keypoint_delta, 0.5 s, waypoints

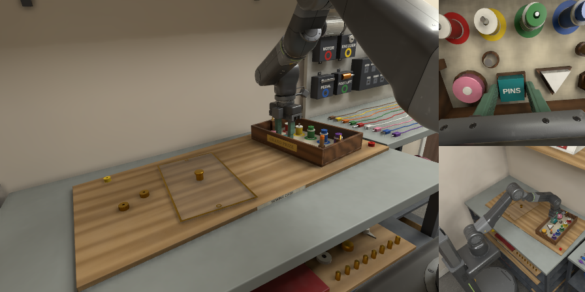R 208 334 861, 0 100 0, 53 0 -85, 47. Base. Camera 381, -3 38 93, 100 9 0

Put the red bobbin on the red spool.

R534458490505499498502499507 B500500500
